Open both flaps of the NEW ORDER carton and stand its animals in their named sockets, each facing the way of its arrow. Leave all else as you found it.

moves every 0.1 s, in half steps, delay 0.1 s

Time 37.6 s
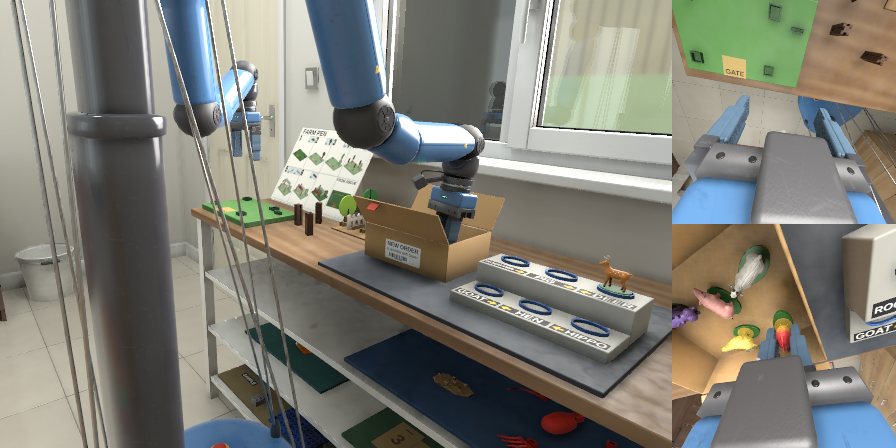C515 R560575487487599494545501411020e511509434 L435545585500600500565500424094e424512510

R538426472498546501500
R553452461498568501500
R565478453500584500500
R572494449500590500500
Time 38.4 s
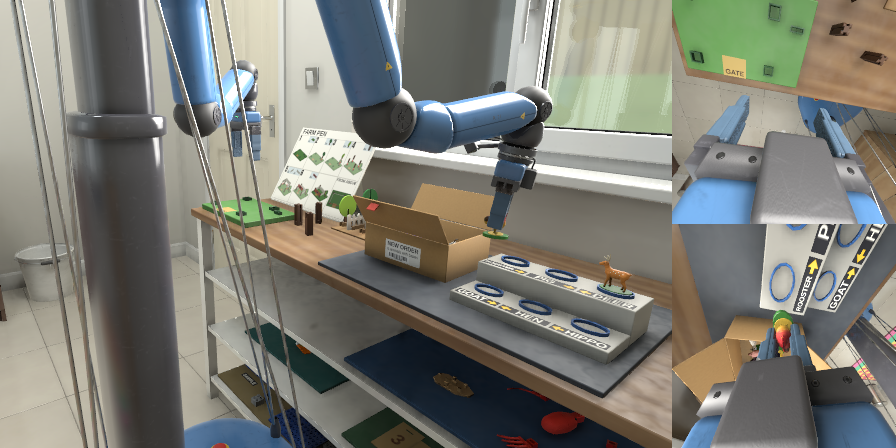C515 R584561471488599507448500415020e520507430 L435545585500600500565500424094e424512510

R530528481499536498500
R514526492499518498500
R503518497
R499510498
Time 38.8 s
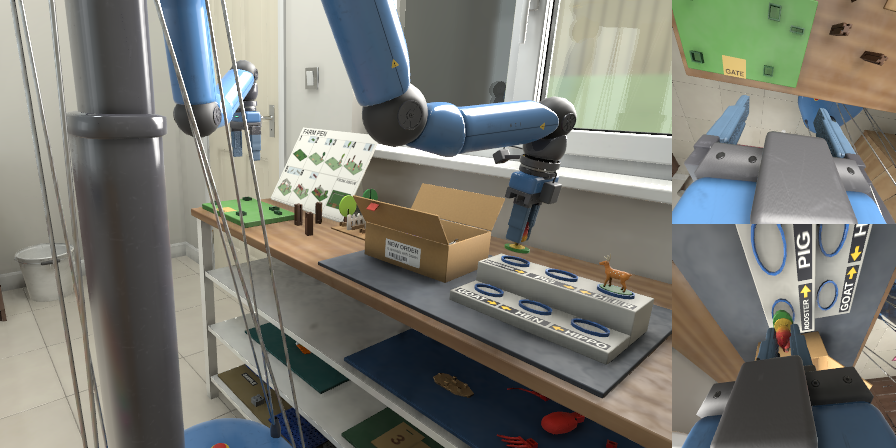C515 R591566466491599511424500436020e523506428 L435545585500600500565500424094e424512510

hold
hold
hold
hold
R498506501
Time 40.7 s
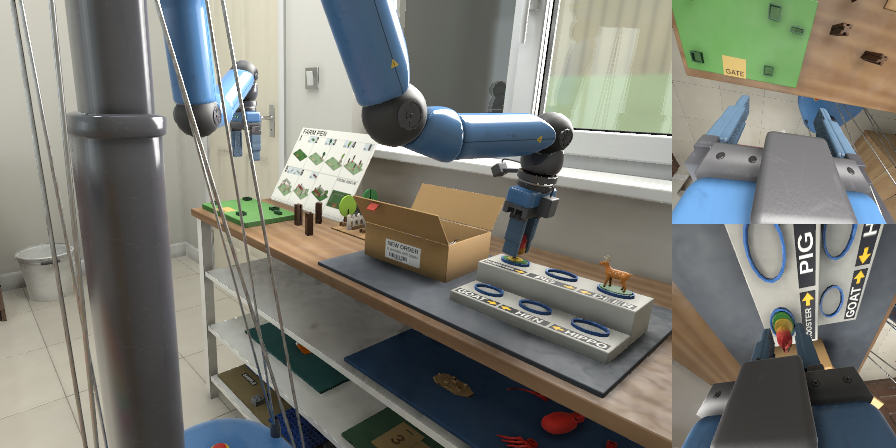C515 R591572466491599511423500436032e523506428 L435545585500600500565500424094e424512510

R498442501
R497426505498498499500
R490432522494492495500
R482452543489486491500
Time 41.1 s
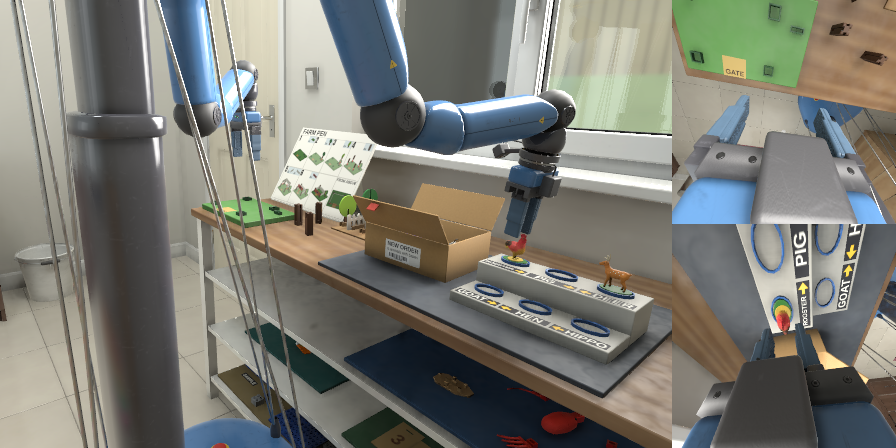C515 R591560466492599510424500435032e522506428 L435545585500600500565500424094e424512510

R472478567483480486500
R465498586482474480500
R460514596480470477500
R460522596482470476500
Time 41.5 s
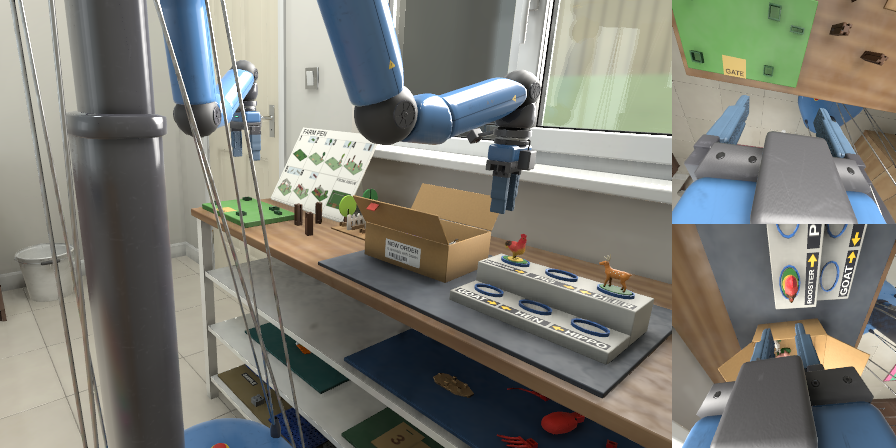C515 R585554480502600499434500425032e519506435 L435545585500600500565500424094e424512510

R466526583485472477500
R474532568488478481500
R484542543494486487500
R491546519
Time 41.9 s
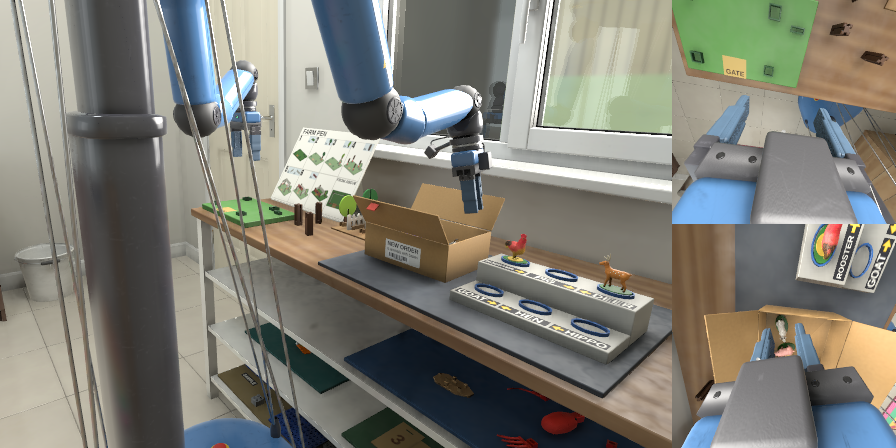C515 R578560498520597488451499413032e515505444 L434545585500600500565500424094e424512510

R498536507
R501522502500498500500
hold
hold
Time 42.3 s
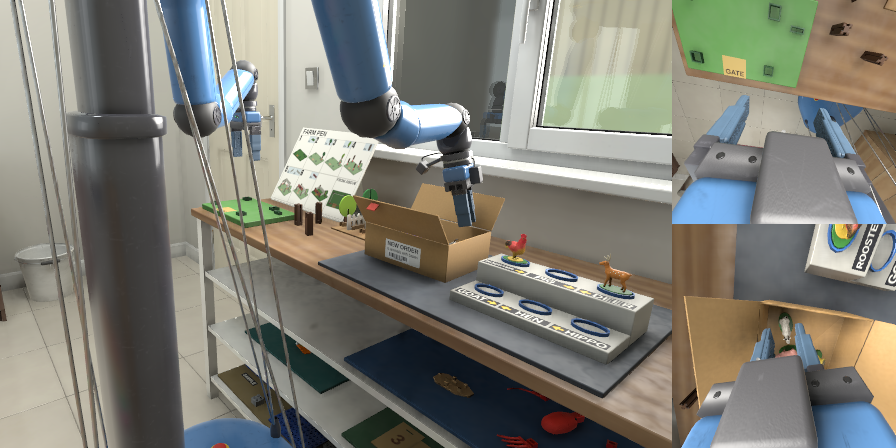C515 R577568501523597488454500411032e515505445 L435545585500600500565500424094e424512510

R500500500
hold
hold
hold
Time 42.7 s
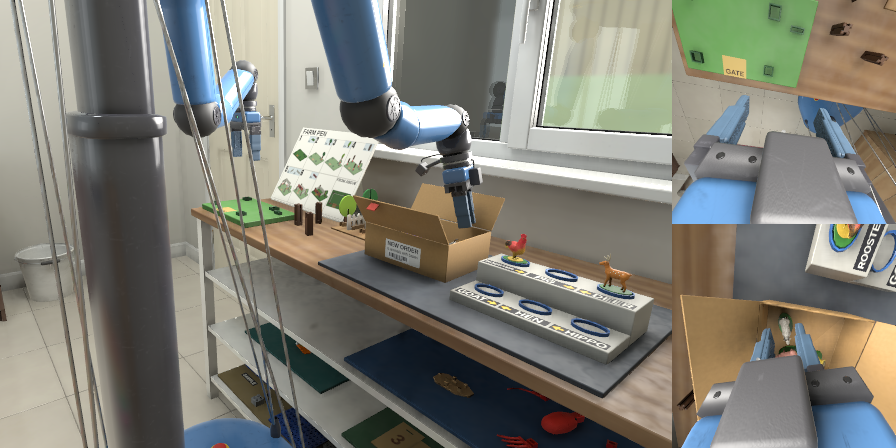C515 R576569501523597488454500411032e515505445 L434545585500600500565500424094e424512510

R499516498
R498534499
R498550501
R501558502502498499500
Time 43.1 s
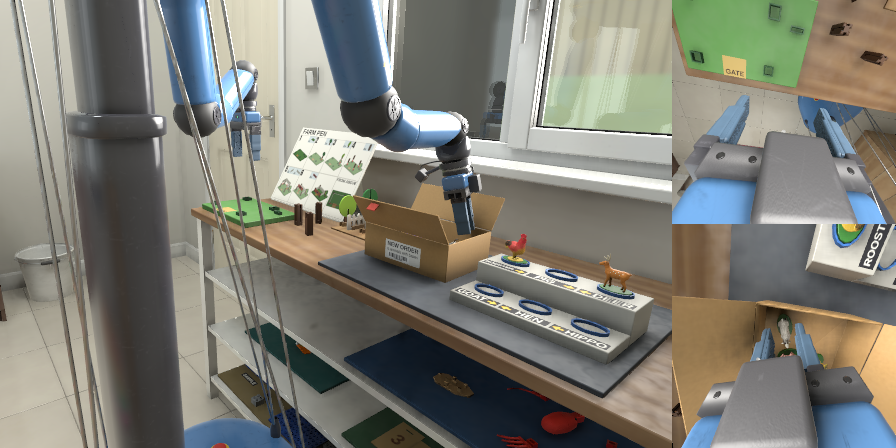C515 R576574501523597488454500411032e515504445 L434545585500600500565500424094e424512510

R500552500
R499538498500500500497
R500524500
R498514501
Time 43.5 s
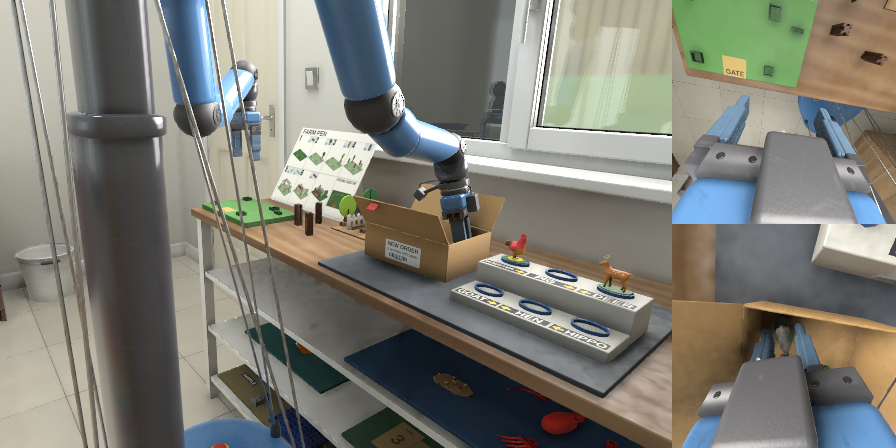C515 R576585501523597488454500411032e517503448 L435545585500600500565500424094e424512510

hold
hold
R500500500500500500497
hold
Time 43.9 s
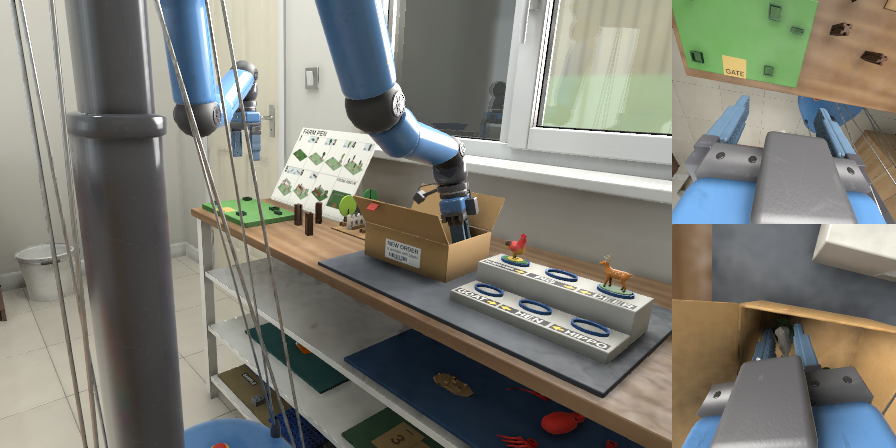C515 R576585501523597488454500411026e517503448 L434545585500600500565500424094e424512510

R502498499500500500497
hold
R500500500500500500497
hold
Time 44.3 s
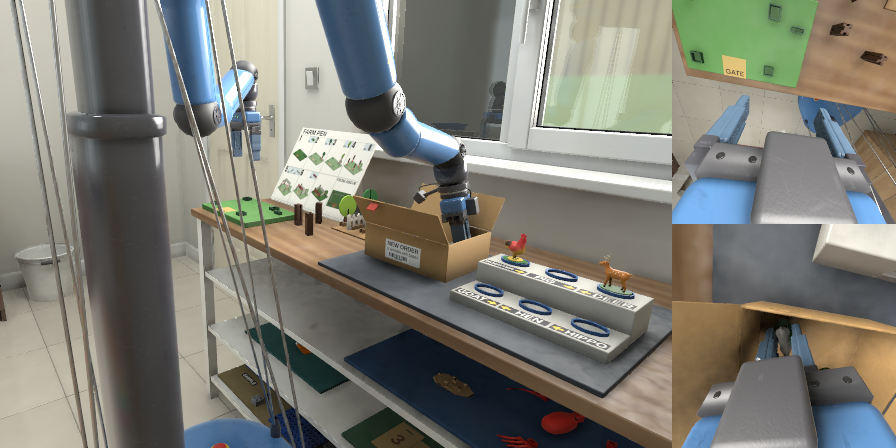C515 R576585501523597488454500411020e517503448 L435545585500600500565500424094e424512510

R500500500500500500497
hold
R500498500500500500497
hold
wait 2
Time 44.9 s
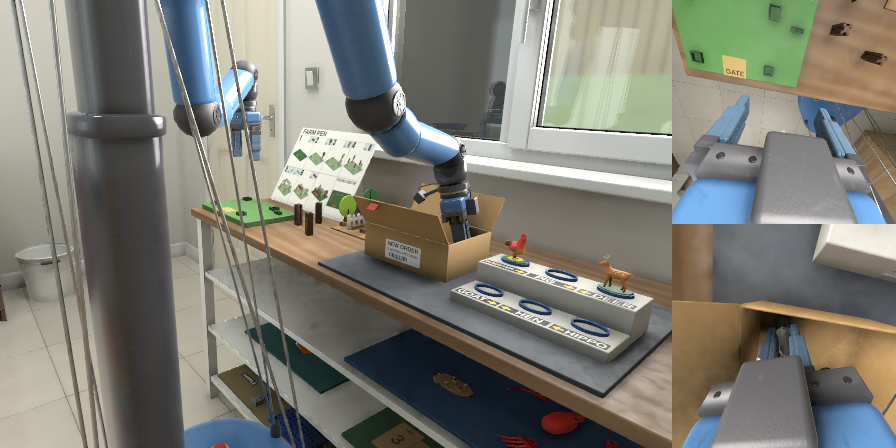C515 R576585501523597488454500411018e517503448 L435545585500600500565500424094e424512510

R499484498
R499462498500498500500
R501432496500492500500
R501408489500484500500
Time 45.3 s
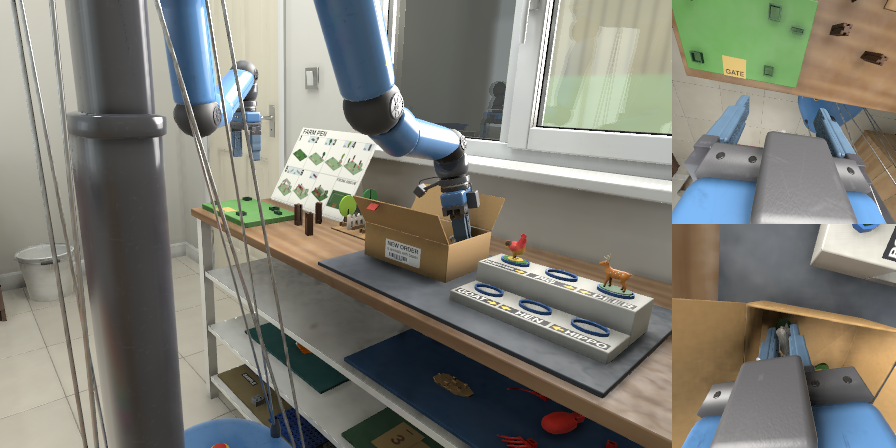C515 R576580501523597488456500410018e516504447 L435545585500600500565500424094e424512510

R499412477500464500500
R500432466500444500500
R502460458500428500500
R502484451500416500500
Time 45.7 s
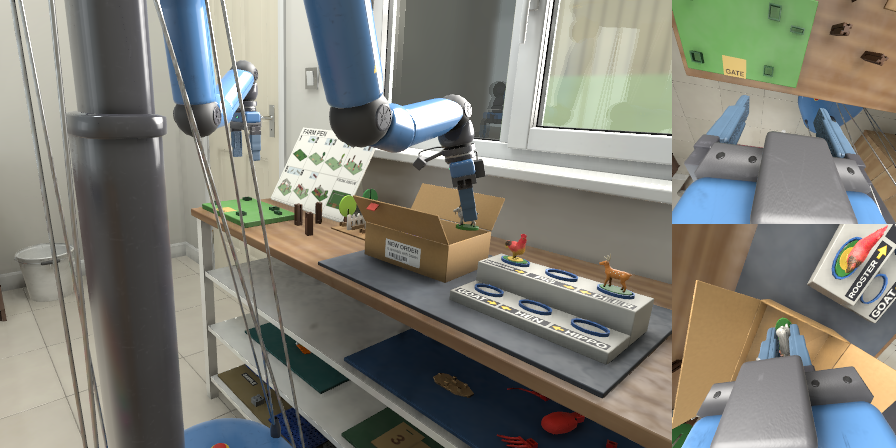C515 R576562495526597497487500401018e511508438 L434545585500600500565500424094e424512510

R501496448500412500500
R500500446500412500500
R499502448500412500500
R497502449500410500500
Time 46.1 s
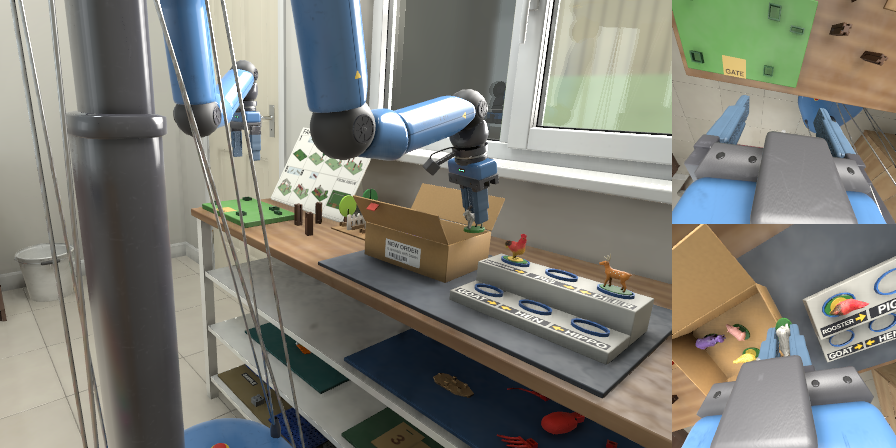C515 R577561484522597514551501414018e504511426 L435545585500600500565500424094e424512510

R497504447500410500500
R496506445499410498500
R496512445499410498500
R496516445500410500500
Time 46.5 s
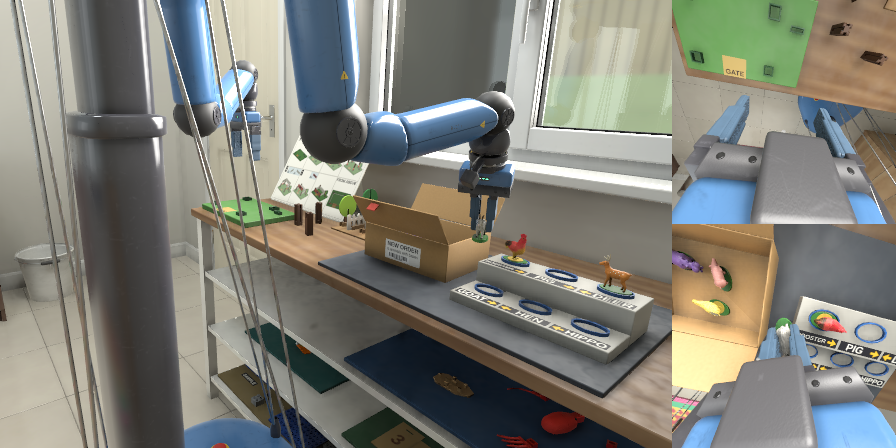C515 R576563472509596525594500465018e500512420 L434545585500600500565500424094e424512510

R495518443500410500500
R495520443499412498500
R494526445499416498500
R495534449500422500500
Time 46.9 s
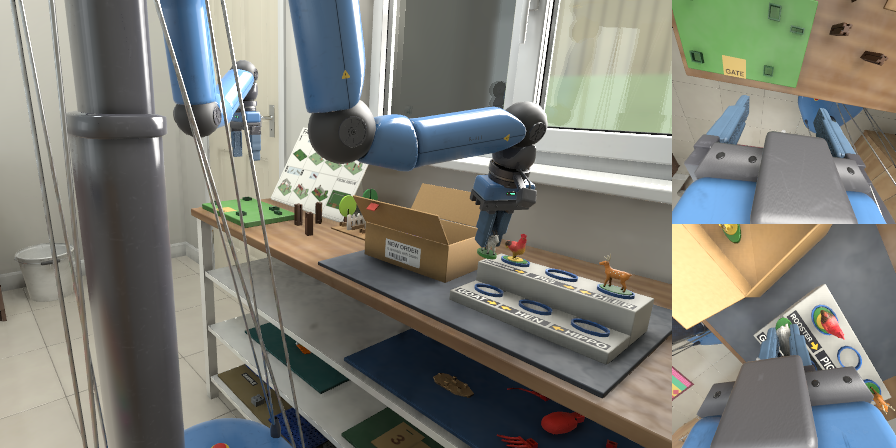C515 R574568458490596524592500538018e504512419 L435545585500600500565500424094e424512510

R497540463500444500500
R499544477499466498500
R498534488499482498500
R499520496
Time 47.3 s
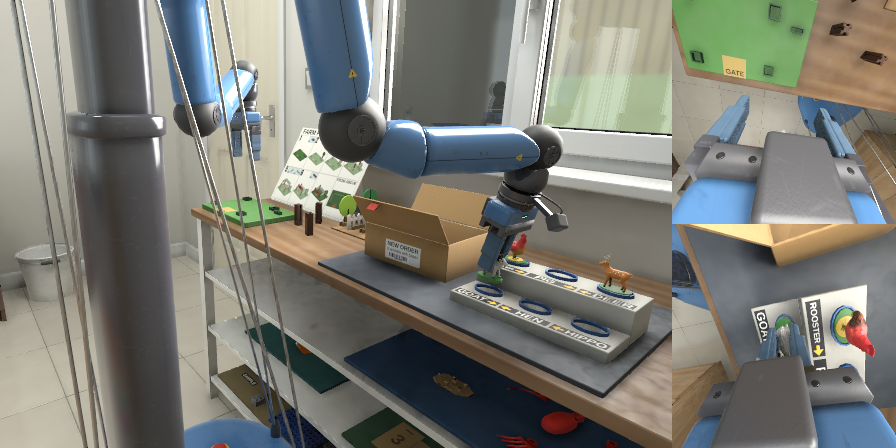C515 R574576452483596521577500564018e507511419 L435545585500600500565500424094e424512510

R500510500
hold
hold
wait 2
R502504501
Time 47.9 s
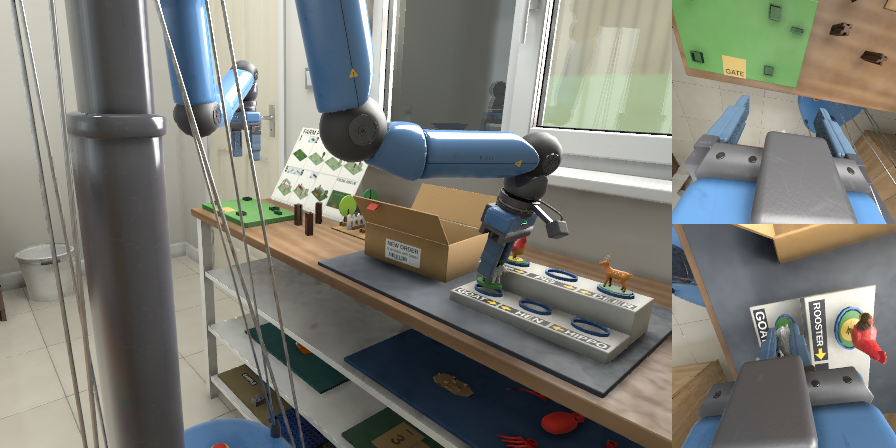C515 R574578452483597520576500565018e508511419 L435545585500600500565500424094e424512510

R502510501
R502512501498498501500
R500510500
R500510500500500500500
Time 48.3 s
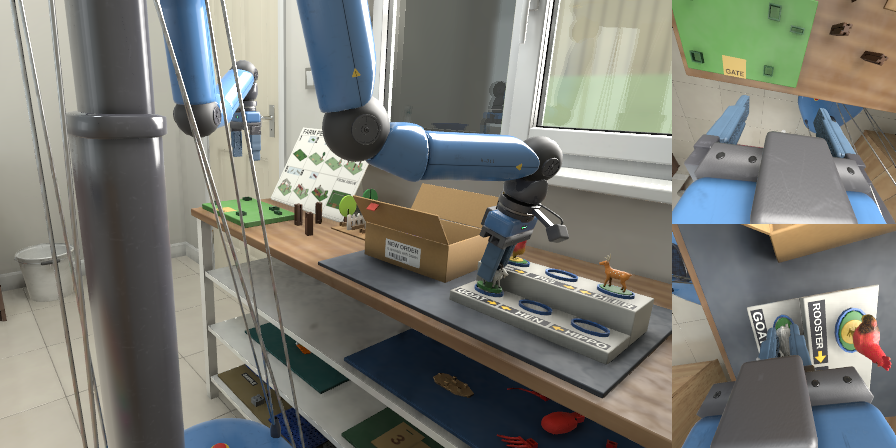C515 R575580453483597519576500565018e509511420 L434545585500600500565500424094e424512510

R499510498500500500512
hold
hold
hold
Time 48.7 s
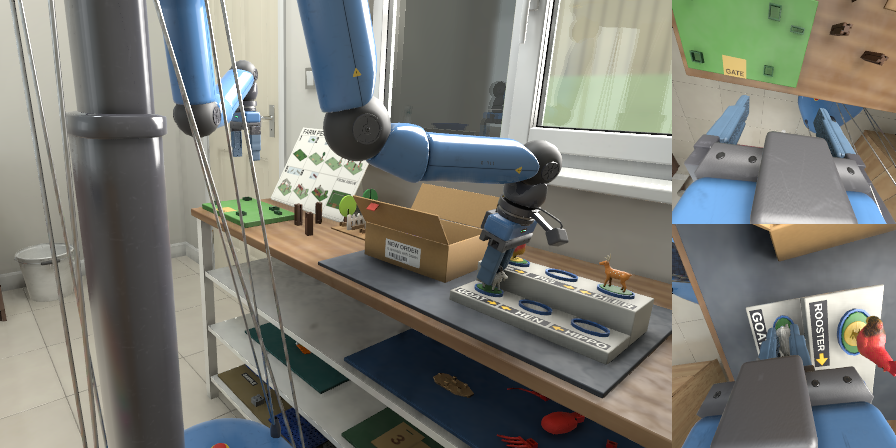C515 R575582452483597519576500565018e509511420 L434545585500600500565500424094e424512510

hold
R500500500
hold
hold
R500482500
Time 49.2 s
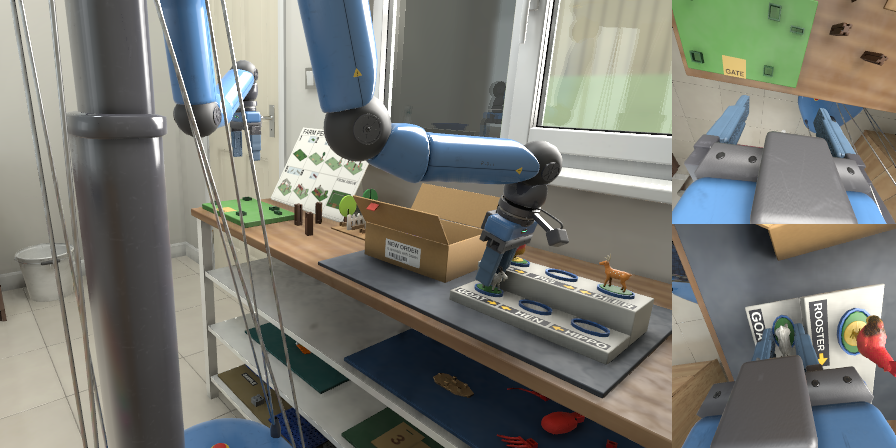C515 R575582452483597519576500565030e509511420 L435545585500600500565500424094e424512510

R499462502
R493442512499502498500
R487428525497506497500
R473426550491510492500
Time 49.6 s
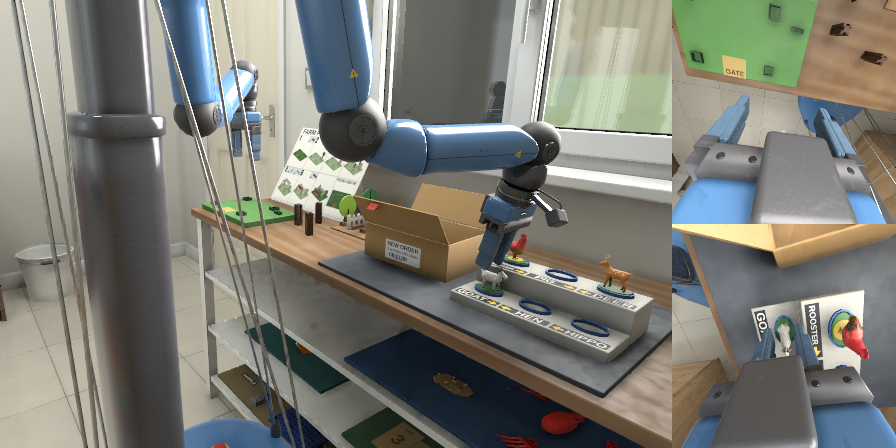C515 R574572454484597519577500564030e507511420 L435545585500600500565500424094e424512510

R461434572486512489504
R451450588483514491500
R447468595482518489500
R446490600481518487500
